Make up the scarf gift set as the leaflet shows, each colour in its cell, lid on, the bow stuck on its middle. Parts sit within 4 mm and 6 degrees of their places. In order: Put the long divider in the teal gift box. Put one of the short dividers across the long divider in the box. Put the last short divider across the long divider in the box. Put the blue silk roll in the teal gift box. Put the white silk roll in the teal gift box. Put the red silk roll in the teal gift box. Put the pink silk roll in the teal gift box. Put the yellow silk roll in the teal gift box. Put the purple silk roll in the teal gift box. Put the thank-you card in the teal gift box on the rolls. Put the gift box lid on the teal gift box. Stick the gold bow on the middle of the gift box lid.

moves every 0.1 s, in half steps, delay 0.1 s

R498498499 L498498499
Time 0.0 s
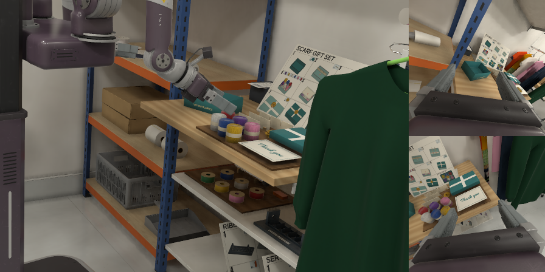C518 R521600631581550531530510405094e462503621 L442600793599507514516465408094e379530765

L499498502
L501500506494496501500
L503502514484488502500
L503504524474482502500
L504508534464474503500
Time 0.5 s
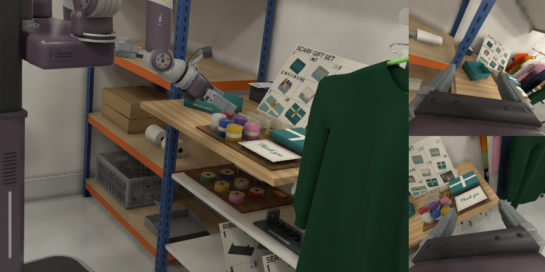C518 R520600631581550530529510405094e462503621 L443601795597510521523456413094e380529765

L502512540455466503500
L497516544444456501500
L489518545436448498500
L477524542427438494500
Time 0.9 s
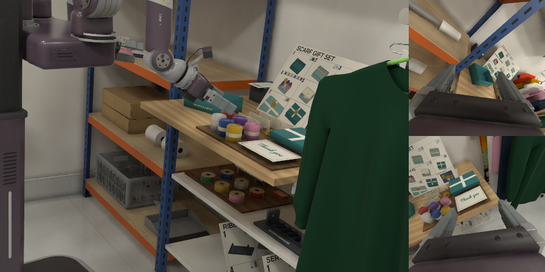C518 R520600631581550530529510405094e462503621 L443603803590520539541432440094e385524764

L464528539422430491500
L450532534417418487500
L434532526415408486500
L422532508414398481500
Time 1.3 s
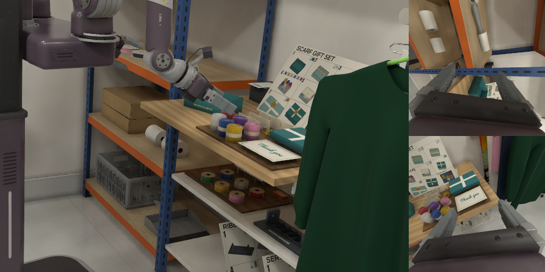C518 R521600631581550530529510405094e462503621 L435610811565544562548413512094e390515760

L419528481416388475500
L418522450416378470500
L426514416418372464500
L441508388423368460500
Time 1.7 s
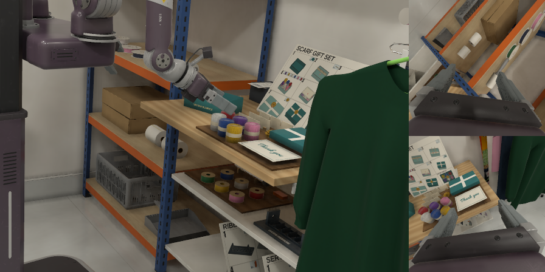C518 R521600631581550530529510405094e462503621 L417615803520579558480445581094e394503754

L461500365427364461500
L482488351429364462500
L503478345434368463500
L522468349437372465500
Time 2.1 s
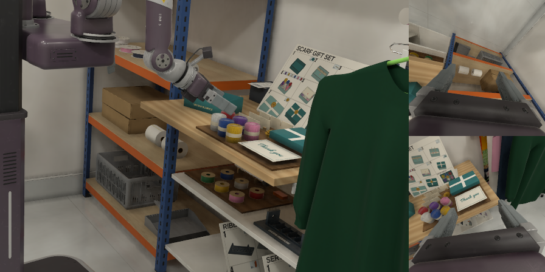C518 R521600631581550530529510405094e462503621 L412614778504596528412490546094e397490746

L538460357439378469500
L551454370441388470500e501452474
L556450388444398472500e486466467
L554446406449408475500e482470469
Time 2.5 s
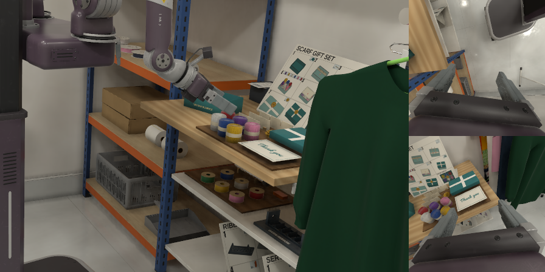C518 R521600631581551530529510405094e462503621 L422604747520598493413514453094e397480740

R497498501 L552446426455420477500
L547452445460434480500
L538458461466448482500
L530466474474462485500
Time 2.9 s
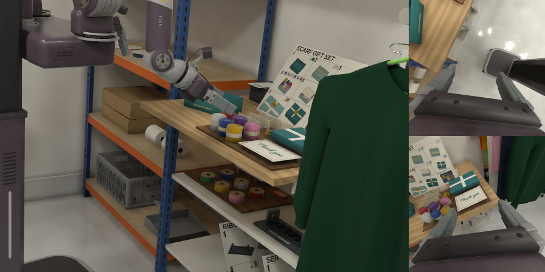C518 R520600631581550531530510405094e462503621 L431595735537591483445507417094e393475734

L518476483482476490500
L508488491489488495500
L502496497
hold
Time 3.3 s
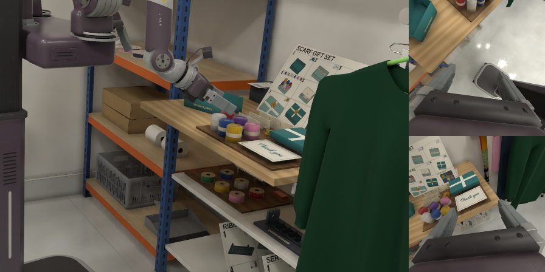C518 R520600631581550531529510405094e462503621 L435591732545587479459500409094e392474733

hold
Le509494504
hold
hold
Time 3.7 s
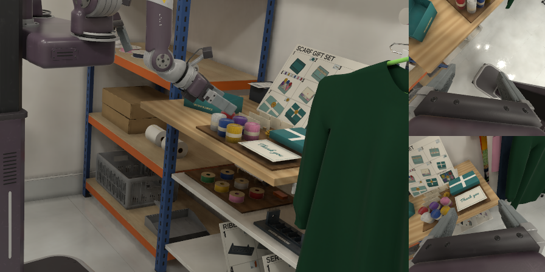C518 R521600631581550531529510405094e462503621 L435591732545587479459500409094e393474734

hold
R499502497503504502500
R502506489508514510500
R505514479517524518500
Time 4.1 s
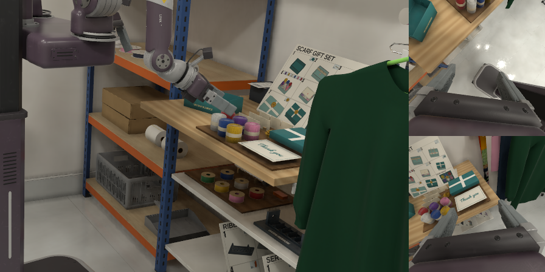C518 R521601630580552528525514404094e463503621 L435591732545587479459500409094e393474734

R505520472524536526500
R503526466530548530500
R501530462537560535500
R495534458544572539500
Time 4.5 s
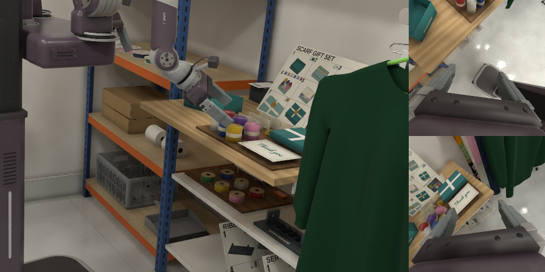C518 R522606623575564515488536408094e466502621 L435591732545587479459500409094e393474734

R486536459547584541500
R477536463551598542500
R467536473554610541500
R458534484557618541500
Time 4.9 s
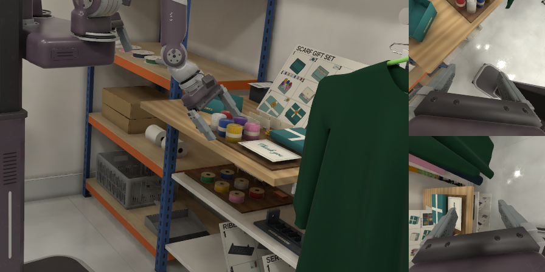C518 R518614615557582497426550456094e470500624 L435591732545587479459500409094e393474734

R448532499555626540500
R443526517554634538500
R438520538551638539500
R436512556546640538500
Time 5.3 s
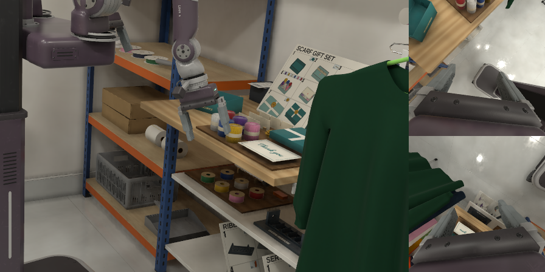C518 R507620618525596492420525554094e475497628 L435591732545587479459500409094e393474734

R439504572541640540500e514494514 Le505498503
R446496587535636541500
R454488594530628542500
R462482600527620542500
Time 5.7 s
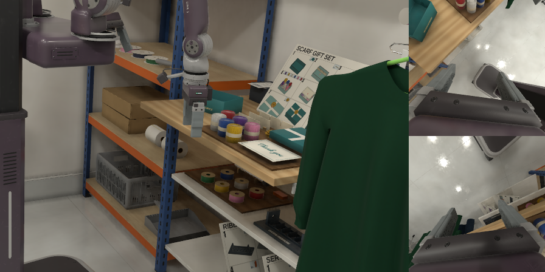C518 R496620634495600507500493600094e480496634 L435591732545587479459500409094e393474734

R472478602525610541500
R480474598524598540500 L497498501
R487472590520586538500
R491472578518572534500
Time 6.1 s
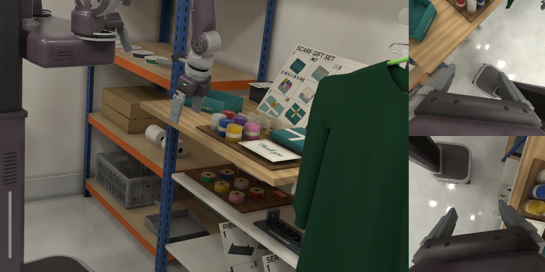C518 R492614656480592533574492567094e482495639 L435591732545587479459500409094e393474734

R495476564515556527500
R498480549512542522500
R498486532509528516500
R499492516504514508500
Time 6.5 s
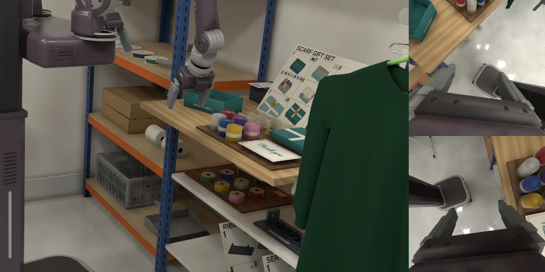C518 R492611665478587544589500545094e484495641 L435591732545587479459500409094e393474734

hold
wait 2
R497498501
hold
R494496501
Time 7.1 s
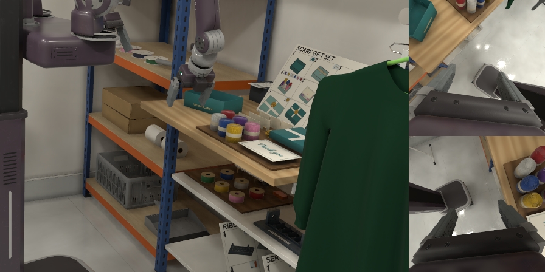C518 R492611666478587545590500544094e484495641 L435591732545587479459500409094e393474734

hold
hold
hold
B502500499
B509500494
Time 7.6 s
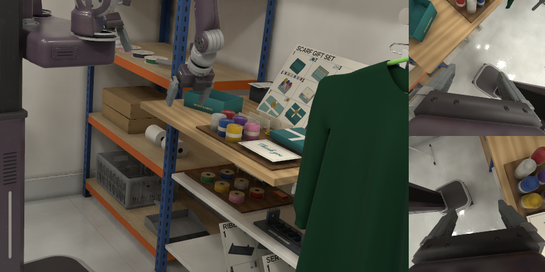C518 R491611666478587545590500544094e484495641 L435591732545587479459500409094e393474734

B519501488
B531501481
B541501474
R506500506500500500500 B550501468
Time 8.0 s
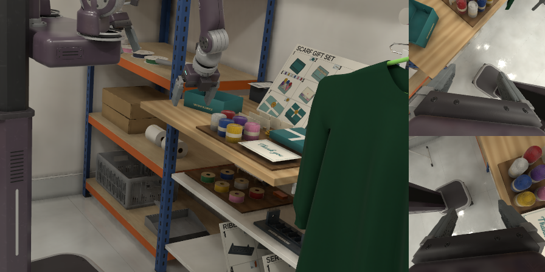C518 R499610668481587546592500539094e491495644 L446590737545586477454500411094e406474742

B557502464
B562502461
B565501458
B567501457
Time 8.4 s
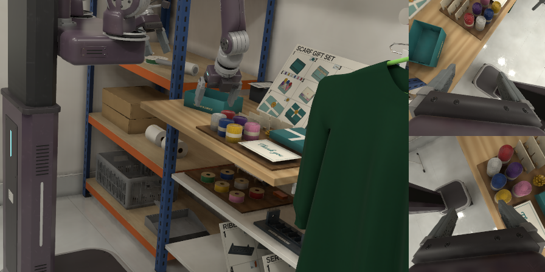C518 R518610672486587548596500528094e506494649 L473591747541587472444500417094e432474756

B567501458
B564501459
B560501462
B553501466
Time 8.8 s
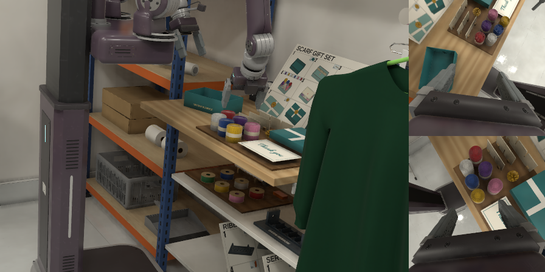C518 R540611674492587549599500516094e523494652 L506591754537587467434499425094e463474767

B545501472
B535501478
B525501484
B514501491
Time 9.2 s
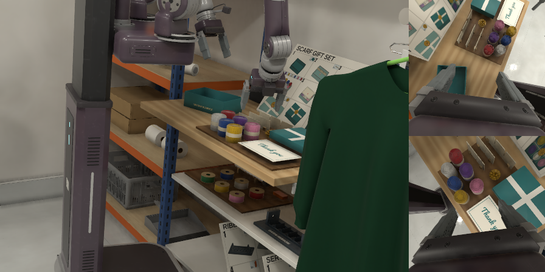C518 R549611673495587550600500510094e533494653 L520591755535587465430499429094e480473771

hold
hold
hold
hold
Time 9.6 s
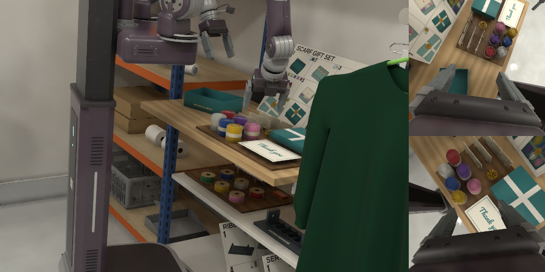C518 R549610673496587550600500509094e534494653 L520590755535587464429500429094e482473772

hold
L509512518500496500460
L516524537500492500460
L526540558500488500460
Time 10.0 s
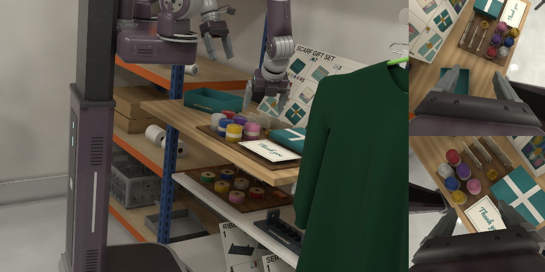C518 R550610673495587550600500509094e534494653 L522593759536587465431499427054e485476774

L536552575500484500460
L540562584501480498461
L537562581503480499500
L527554557503484499500
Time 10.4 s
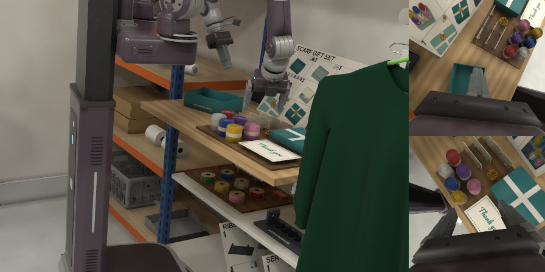C518 R550610673495587550600500509094e534494653 L530605774540586469441499420000e494487786

L517544533503488499500
L507530514503490499500
L501520506
hold
